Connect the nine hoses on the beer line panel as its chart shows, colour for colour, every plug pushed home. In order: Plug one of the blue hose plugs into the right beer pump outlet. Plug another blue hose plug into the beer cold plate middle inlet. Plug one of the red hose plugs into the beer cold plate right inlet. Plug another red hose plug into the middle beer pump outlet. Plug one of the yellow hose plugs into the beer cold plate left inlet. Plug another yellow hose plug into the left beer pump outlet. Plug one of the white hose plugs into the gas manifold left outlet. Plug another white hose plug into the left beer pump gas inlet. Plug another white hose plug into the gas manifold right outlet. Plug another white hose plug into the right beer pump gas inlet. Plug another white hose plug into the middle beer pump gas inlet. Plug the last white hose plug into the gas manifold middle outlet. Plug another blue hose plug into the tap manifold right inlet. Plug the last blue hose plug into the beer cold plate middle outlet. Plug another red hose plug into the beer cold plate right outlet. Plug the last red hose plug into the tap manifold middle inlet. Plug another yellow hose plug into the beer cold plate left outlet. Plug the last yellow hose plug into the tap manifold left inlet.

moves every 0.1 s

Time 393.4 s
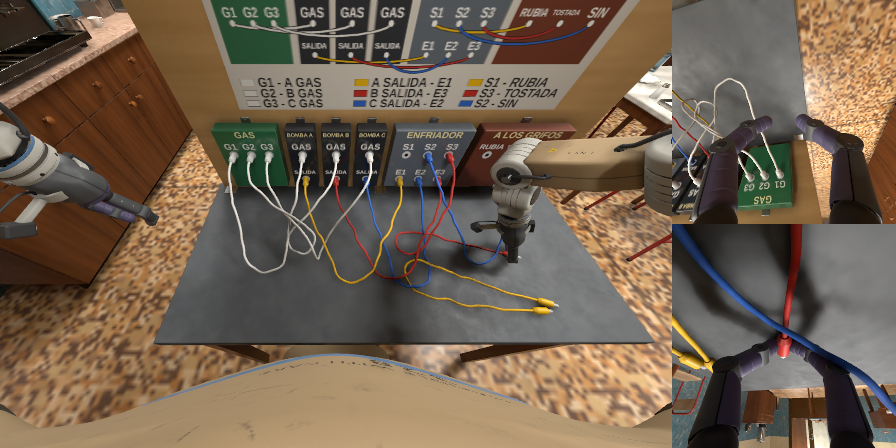C555 R620640326543589485531500595009t500487645i500513646e604543300 L409584313504598521401500517027t500522646i500478646e368510262 E500554

R508500496
R515499491
R521496480500497500500
R520492470501493501500t500527485i500462476
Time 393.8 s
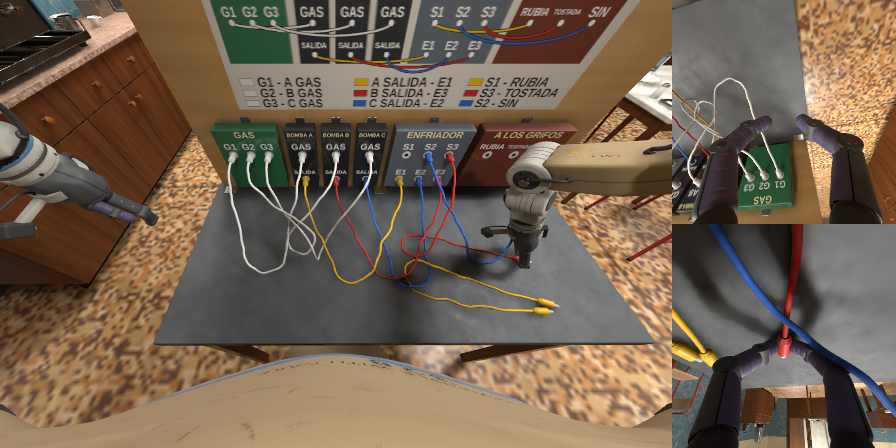C555 R626639321544589487528500596009t500487645i500513646e609541296 L409584313504598521401500517027t500522646i500478646e368510262 E500554

R510488461502492505500t500521490i500469483
R498484456503494510500t500515494i500477490e543481459 Le502499502
R487480459504499518500t500518492i500473487
R479477465504502523500t500521489i500469483
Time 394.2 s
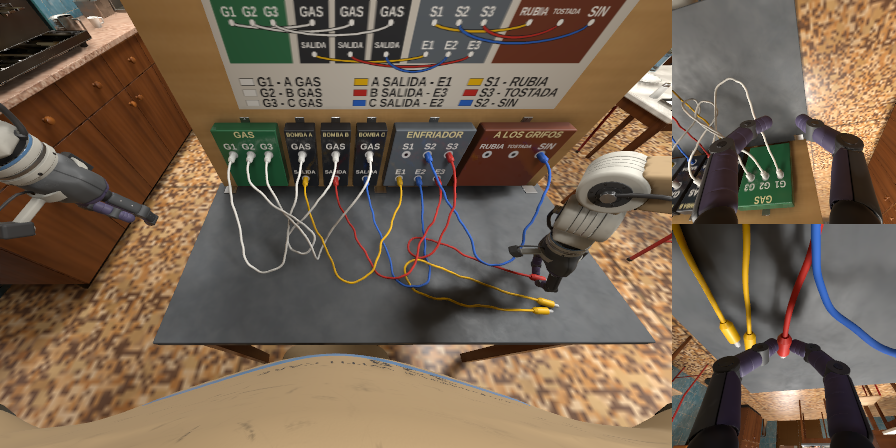C555 R623632305526596495522499597010t500486646i500513646e628534278 L409583313504598521401500517027t500522646i500478646e368510262 E500554

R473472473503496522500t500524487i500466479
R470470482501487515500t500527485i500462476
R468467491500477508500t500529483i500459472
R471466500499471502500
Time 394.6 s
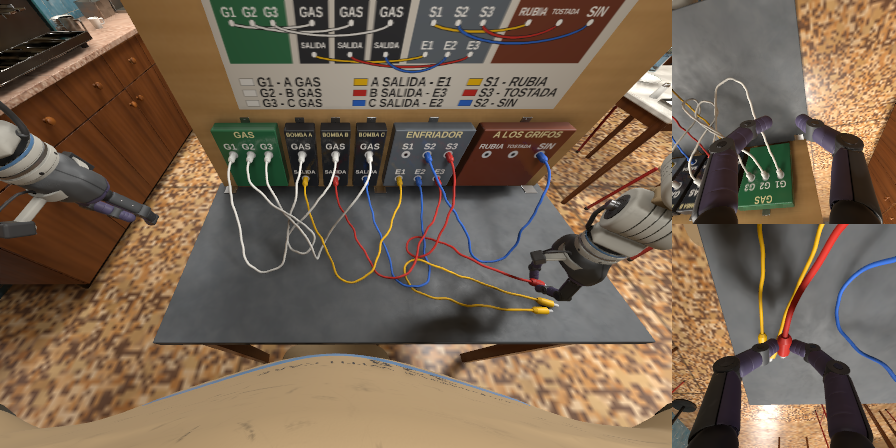C555 R610620299509600501499499600009t500487645i500513646e637531262 L409583313504598521401500517027t500522646i500478646e368510262 E500554

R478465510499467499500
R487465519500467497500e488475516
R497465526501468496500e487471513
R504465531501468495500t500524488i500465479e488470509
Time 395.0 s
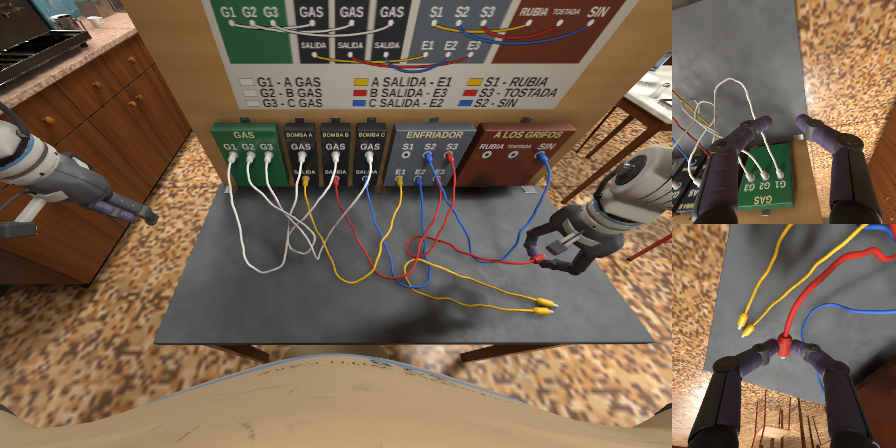C555 R606605308512599507453499588002t500490644i500509645e633522267 L409583313504598521401500517027t500522646i500478646e368510262 E500554

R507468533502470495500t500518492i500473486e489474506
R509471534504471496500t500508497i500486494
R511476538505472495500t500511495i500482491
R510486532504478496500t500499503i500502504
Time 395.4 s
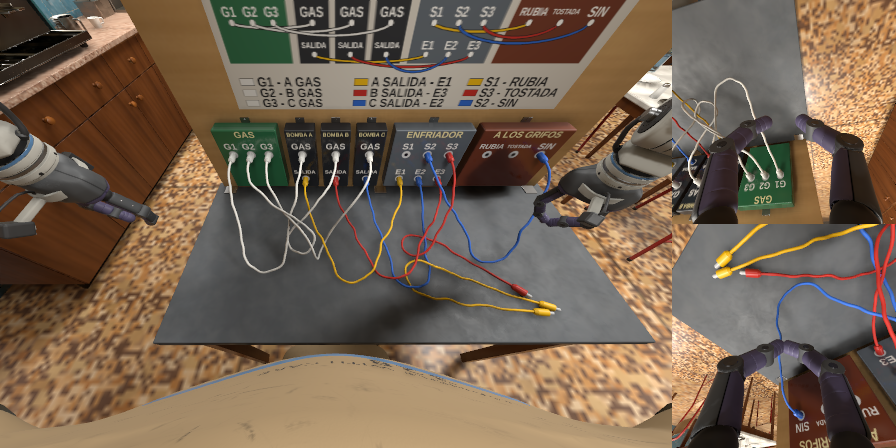C555 R610595324513598517421500562000t500493644i500505644e630514269 L409583313504598521401500517027t500522646i500478646e368510262 E500554

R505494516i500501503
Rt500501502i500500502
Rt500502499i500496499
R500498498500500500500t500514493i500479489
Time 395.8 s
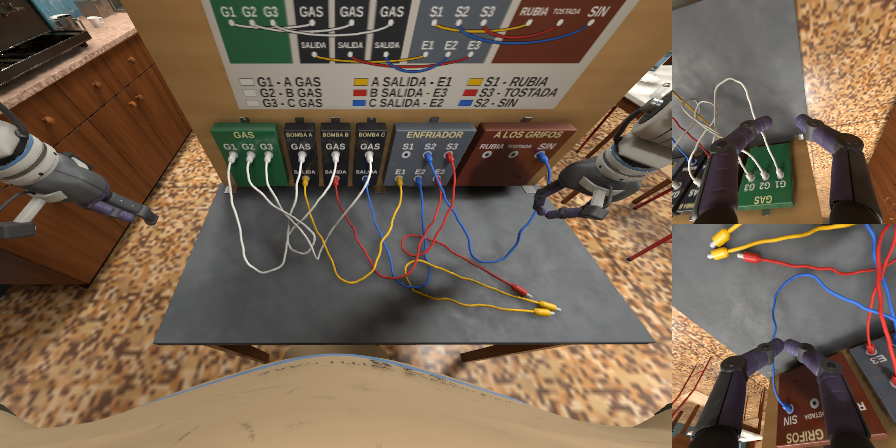C555 R611594326513597519418500557000t500493646i500506647e629514269 L409583313504598521401500517027t500522646i500478646e368510262 E500554

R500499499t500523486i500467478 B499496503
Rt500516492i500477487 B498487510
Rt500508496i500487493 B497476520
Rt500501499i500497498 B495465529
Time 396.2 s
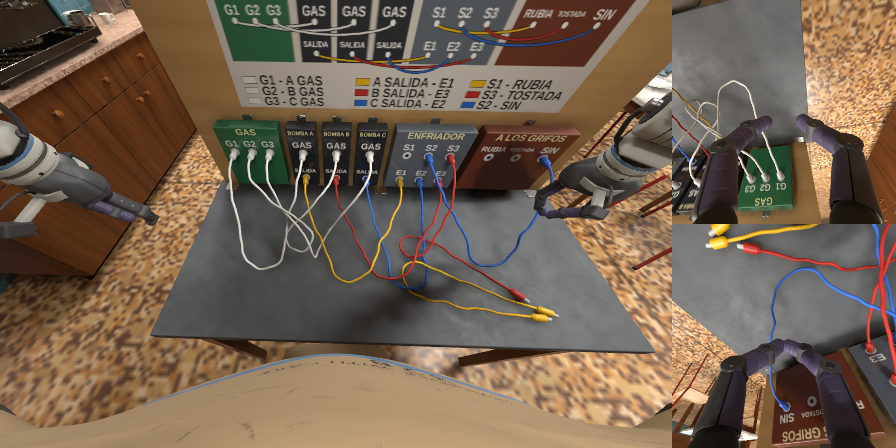C555 R612594326513597519418500557000t500493645i500505646e629514268 L409584313504598521401501517027t500522646i500478646e368510264 E500554

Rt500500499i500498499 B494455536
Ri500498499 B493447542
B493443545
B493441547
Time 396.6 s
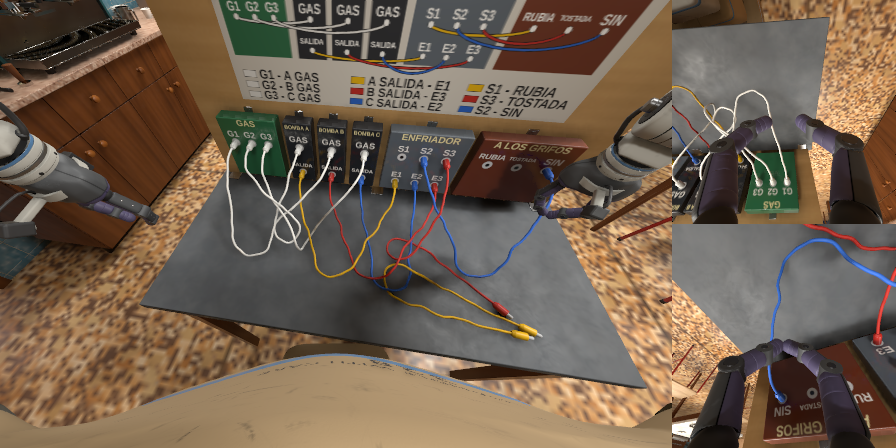C555 R611594326513597519418500557000t500492645i500505646e627514268 L409583313504598521401500517027t500522646i500478646e366510265 E500554

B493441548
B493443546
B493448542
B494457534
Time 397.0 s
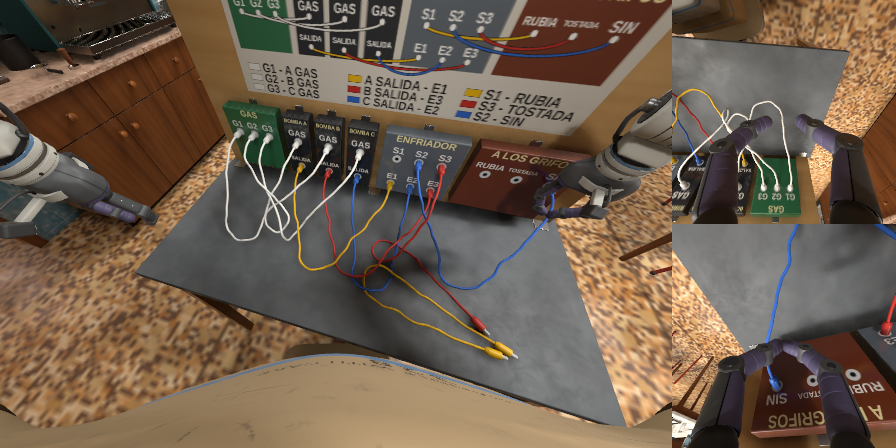C555 R611594326513597519418500557000t500492645i500505646e626514269 L408583313504598521401500517027t500522646i500478646e365510264 E500554

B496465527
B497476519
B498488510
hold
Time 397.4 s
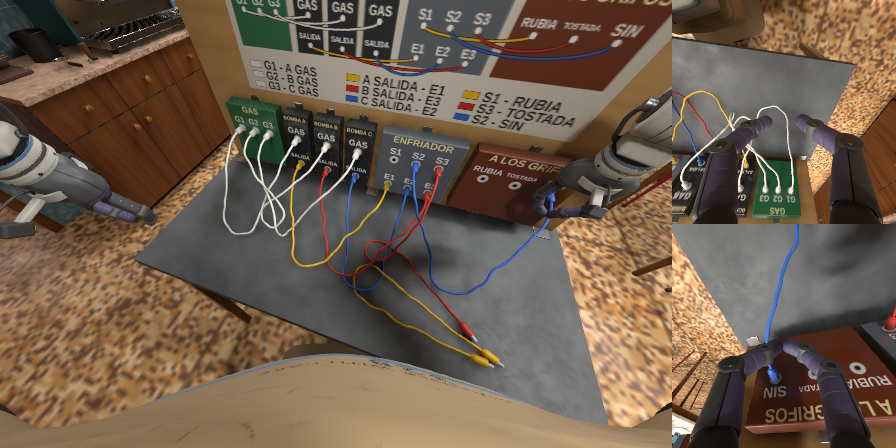C555 R610594326513597519418500557000t500492645i500505646e627514270 L408583313504598521401500517027t500522646i500478646e367510262 E500554

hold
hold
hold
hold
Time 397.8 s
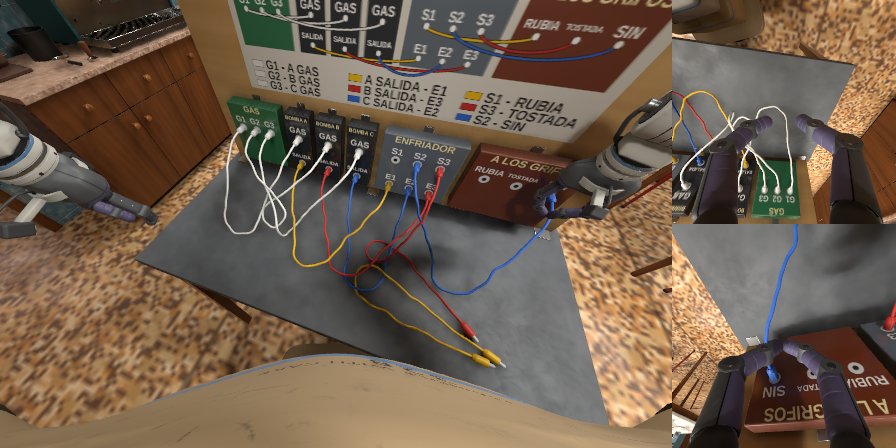C555 R611594326513597519418500557000t500492645i500505646e629514269 L409583313504598521401500517027t500522646i500478646e368510262 E500554

hold
hold
R497500496500494500500
R496502493501486500500t500499500i500501500
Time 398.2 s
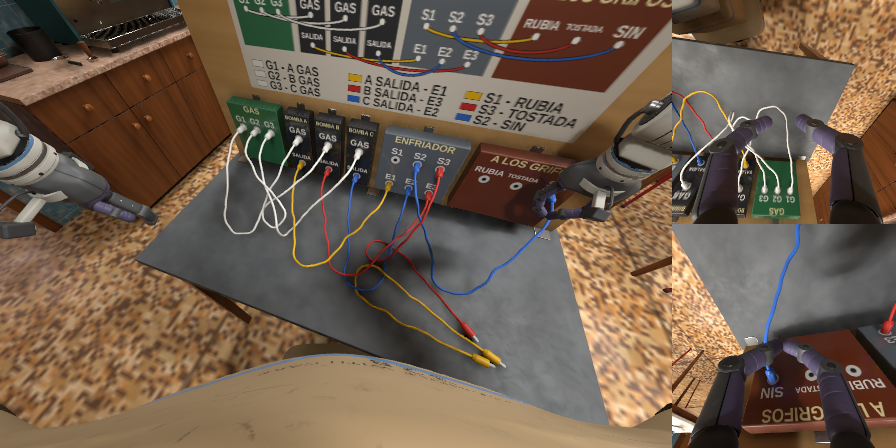C555 R610595325512597519415500552000t500492645i500506646e629514269 L409583313504598521401500517027t500522646i500478646e368510262 E500554

R494503490501478500500t500492501i500509501
R492504488501472499500t500486501i500516501
R490506487501469499500t500487500i500515500
R490506486502468500500i500510500
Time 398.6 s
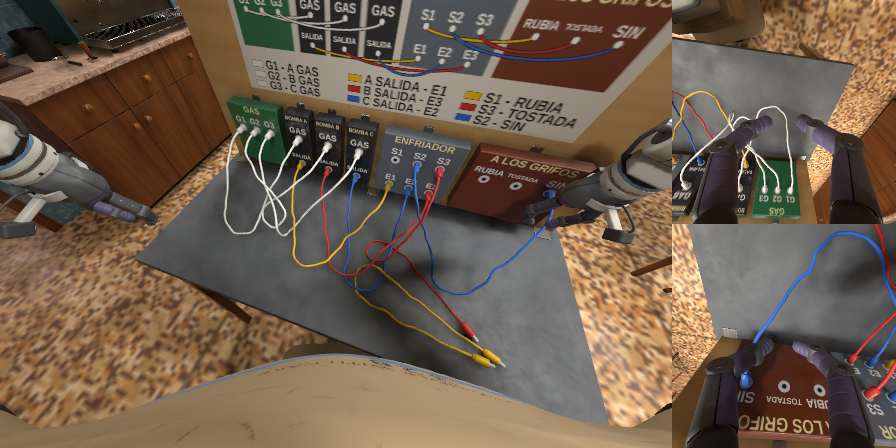C555 R607597321504597524401501513025t500478646i500520647e634518263 L409583313504598521401500517027t500522646i500478646e368510262 E500554

R490506486502466501500t500498500
R490506486501466501500e509511483
R490506486501466500500e507511486
R490506486501466500500t500501500i500499500e507515488
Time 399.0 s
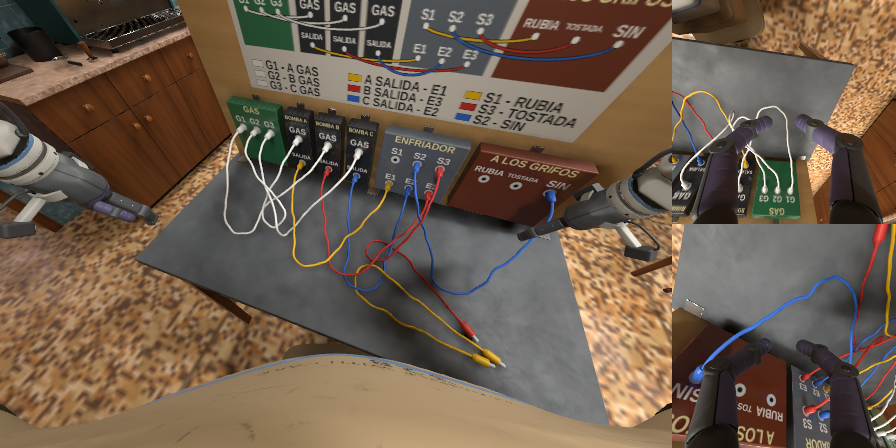C555 R602600316490596525407500464028t500477646i500522647e638524255 L409583313504598521401500517027t500522646i500478646e368510262 E500554

R491507486501466501500
R491506487501466501500
R490506487501466501500
R490506487501466501500
